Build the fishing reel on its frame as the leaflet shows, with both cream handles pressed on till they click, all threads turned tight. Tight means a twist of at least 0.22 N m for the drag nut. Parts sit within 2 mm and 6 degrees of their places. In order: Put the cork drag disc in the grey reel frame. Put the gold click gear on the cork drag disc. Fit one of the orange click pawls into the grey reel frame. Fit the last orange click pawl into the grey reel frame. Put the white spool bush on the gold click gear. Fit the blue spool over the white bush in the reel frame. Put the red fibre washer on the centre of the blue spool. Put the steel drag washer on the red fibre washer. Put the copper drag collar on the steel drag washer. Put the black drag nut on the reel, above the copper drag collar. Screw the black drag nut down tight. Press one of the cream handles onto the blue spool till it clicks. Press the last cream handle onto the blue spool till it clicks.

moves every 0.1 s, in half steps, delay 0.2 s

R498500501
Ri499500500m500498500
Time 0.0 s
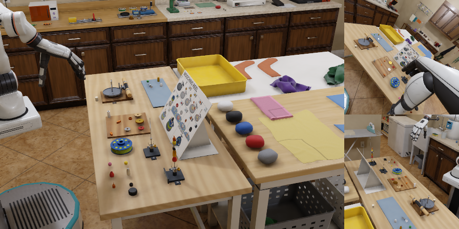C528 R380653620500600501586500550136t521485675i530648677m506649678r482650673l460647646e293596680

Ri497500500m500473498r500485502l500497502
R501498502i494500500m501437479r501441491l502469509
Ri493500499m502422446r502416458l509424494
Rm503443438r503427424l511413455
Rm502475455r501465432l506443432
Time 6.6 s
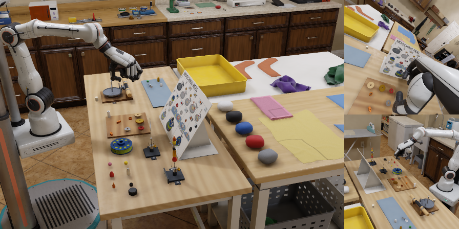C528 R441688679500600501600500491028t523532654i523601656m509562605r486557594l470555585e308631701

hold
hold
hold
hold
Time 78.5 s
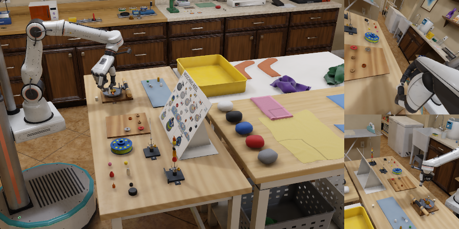C528 R408718736505600496446499416003t525549654i526582656m509564589r486561579l469559572e320635749

R495462599503480500500
R495464596502480499500
R496470591502480499500
R497484575503484500500
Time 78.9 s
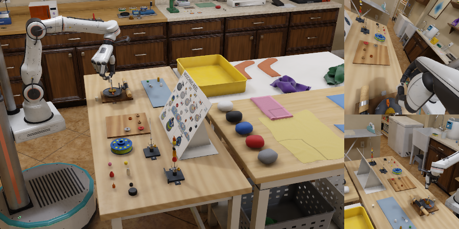C528 R407710757506600496459499409003t525549654i526582656m509564589r486561579l469559572e318635752

R498502554503488500500
R499516528503492500500
R499522508503494500500
R500518500503496500500
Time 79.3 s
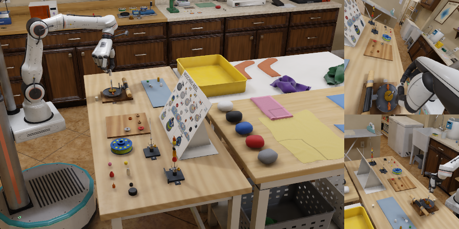C528 R407709770506600497469499405003t525549654i526582656m509564589r486561579l469559572e319635755

R499512498500496500500
R499506498500498500500
hold
hold
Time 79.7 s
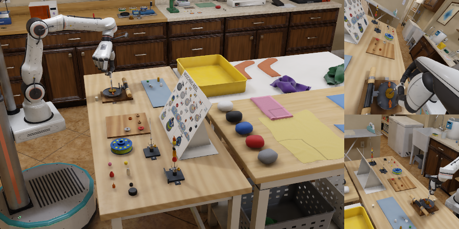C528 R407713770506600497471499404003t525549654i526582656m509564589r486561579l469559572e319635755

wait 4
R500498497
hold
hold
hold
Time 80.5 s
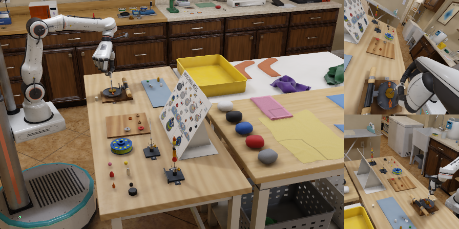C528 R407712770506600498471500404003t525549654i526582656m509564589r486561579l469559572e319635755

R500508500496500501500
R500516500494500502500
R500518500
R498510497498500501500
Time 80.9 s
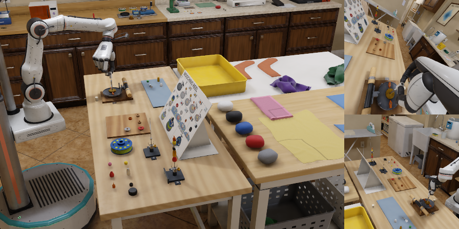C528 R407714770505600495471497404003t525549654i526582656m509564589r486561579l469559572e320636756

R498508497
R499510498
R499520498t501504499
R497530500
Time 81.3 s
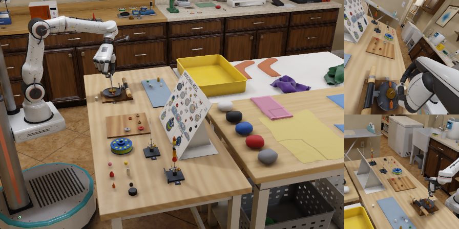C528 R407717770504600495471496404003t525549654i526582656m509564589r486561579l469559572e321636756

R499536498
R500538500
R499536498
R499534498
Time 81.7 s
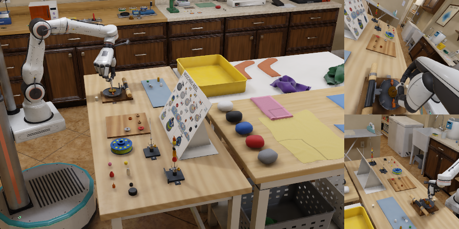C528 R407725770504600494471496404002t525549654i526582656m509564589r486561579l469559572e322637757

R499528498
R499522498
R499514498
R499510498
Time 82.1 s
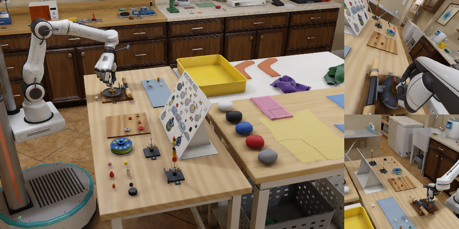C528 R407731770504600495471496404002t525549654i526582656m509564589r486561579l469559572e324637758

hold
hold
hold
Rt500502499i500498499
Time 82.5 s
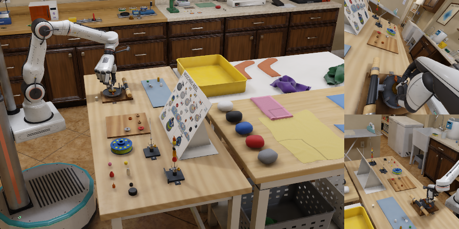C528 R407733770504600495471496404002t525549654i526582656m509564589r486561579l469559572e324637758

Rt500500499i500499500
Rt500499500i500501500
Rt500498500i500502500
Rt500498500i500503499
Rt500497500i500503500
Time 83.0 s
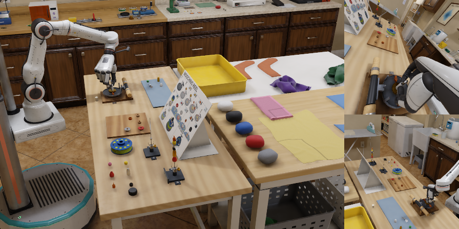C528 R407733770504600495471496404004t525548654i526583657m509564589r486561579l469559572e324637758

Rt500495500i499506500m500498506r500498505l501498504
Rt500496500m500497510l500498504
Ri499504500m499498512r500497510l501497508
Rm499500509l500499505
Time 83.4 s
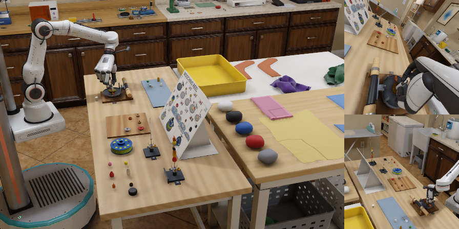C528 R407733770504600495471496404010t525544654i525588656m509563592r486560582l469558574e324637758

Rm500501506r500500505l501500505
Rm500500503r500500503l501500502
R499488498m500500503r500500503l501500502
R499468498l500500502
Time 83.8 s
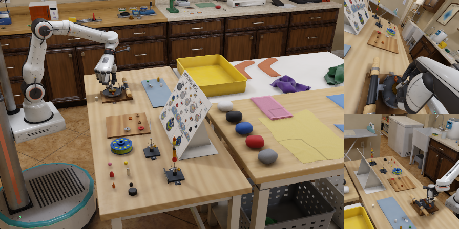C528 R407733770504600495471496404013t525542654i525591656m509562603r486558590l469557581e324637758

R499456498r500499502l500500502
R499458498
R499466498r500500501l501499501
R499474498l501499501
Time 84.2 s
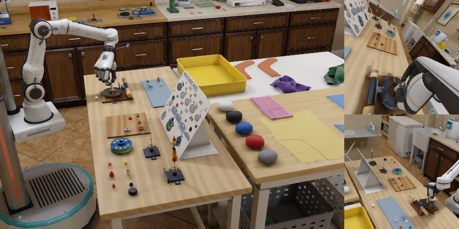C528 R407726770504600495471496404012t525542654i525591656m509561605r486557593l469556583e322636757

R497482500
R499486498
R499492498
hold
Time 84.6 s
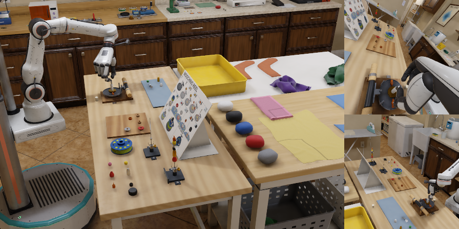C528 R407721770504600495471496404012t525542654i525591656m509561605r486557594l470555585e321636757

hold
Rt499500501i500500501
Rt500496506i499506508m500500506
Rt499481518i497524519m498507532
Rt500459522i504543521m497540562
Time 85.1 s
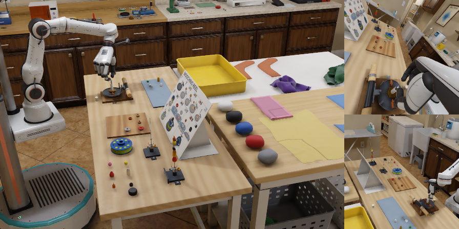C528 R407720770504600495471496404014t524541656i524592659m509561606r486557594l470555585e321636757

R499498498t500452515i507544512m498575563
Rt498461503i506529501m502572539
Rt497480498i507514498m502552511
Ri504507498m502523500
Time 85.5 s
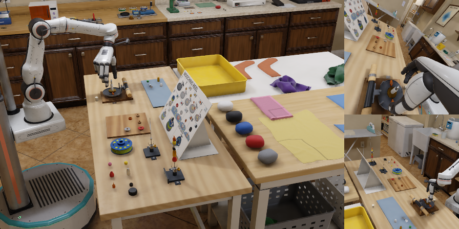C528 R407720770504600495471496404121t524492677i529642679m507626677r486557594l470555585e321636757

Rm501511500
Ri501501500
hold
hold
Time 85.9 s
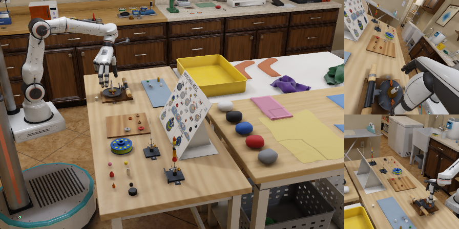C528 R407720770504600495471496404136t521485675i533649677m509649678r486557594l470555585e321636757

R498476494500506500500t500506501i500495501m500497500
R498454484500514500500t500509501i500489501m500492500
R498452461502518499500t500508501i500488501m500488500
R498466438500520500500t500506500i500495500m500489500
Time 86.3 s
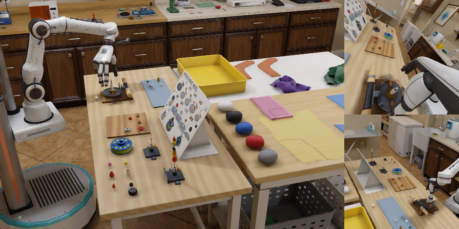C528 R407715769504600494466496406133t521490676i534643678m509646678r486557594l470555585e321636756

R499474416500524500500t500505500i500497500m500495500
R499482403500526500500t500502500i500499500m499500500
R499490396498526501500t500506501i500496500m500498500r500500497l500500498
R497496397498528501500t500502500i500501500m500499500r499500500l500501500
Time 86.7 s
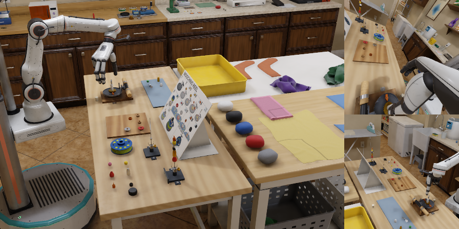C528 R407709752504600495451497413118t521497676i534636678m509637678r486557594l470555585e320635752

R498502398498528501500t500501500i500500499m500498500r500500501l500500501
R498508398497528500500i500501500r500500501l500500501
R499514406497526500500
R499520413497524500500t500499500
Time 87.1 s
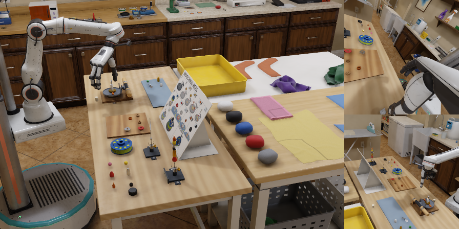C528 R407710730502600495434497425115t521499677i534635678m509635678r486557594l470556585e322635748

R499528436497520500500
R499532458498516501500
R498530481498510501500
R500524493497506500500
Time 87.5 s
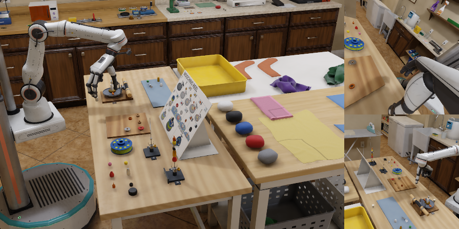C528 R406716716501600494423497436116t521498677i534635678m509635678r486557594l470556584e326637745

R497516500497504500500
R498510501
R498506501500502500500
hold
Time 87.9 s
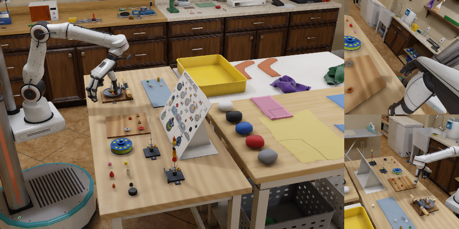C528 R406720715501600493421496439116t521498677i534635678m509635678r486557594l470556584e328637744

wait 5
R498498501
hold
hold
hold
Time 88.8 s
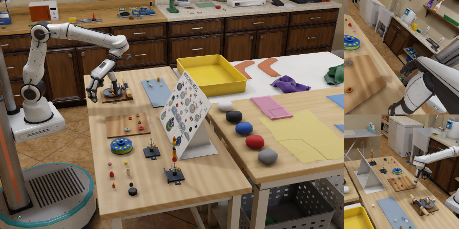C528 R406720715500600493421496439116t521498677i534635678m509635678r486557594l470556584e328637744

B500497500
B499488500
B497476500
B496464500
B495454500
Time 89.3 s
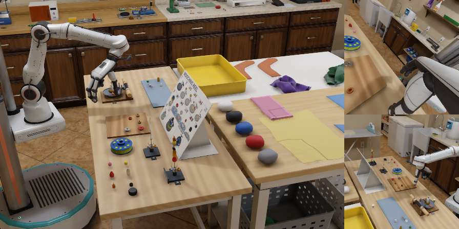C528 R408720713501600493421496439116t521498677i534635678m509635678r486557594l470556584e330637740

B494446501
B493442501
B493438500
B492436500
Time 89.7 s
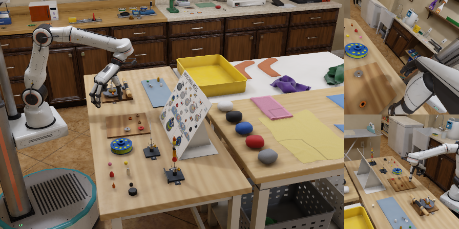C528 R416720693501600493421496439116t521498677i534635678m509635678r486557594l470556584e339637719

B493438500
B493441500
B494448500
B495458501
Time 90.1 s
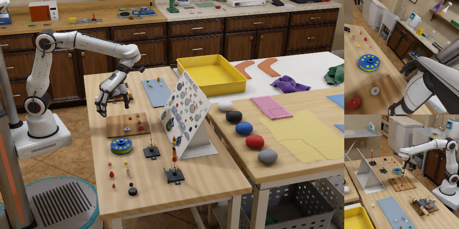C528 R427720668501600493421496439116t521498677i534635678m509635678r486557594l470556584e350637694

B497467501
B498478500
B499490500
hold
